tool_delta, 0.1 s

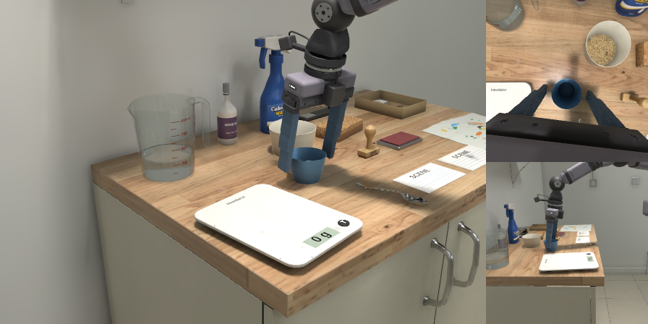R 113 363 909, -11 98 14, 80 1 60, 100. Camera 1277, -1 38 93, 100 2 0

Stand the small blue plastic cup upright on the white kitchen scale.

R500500500500500500467
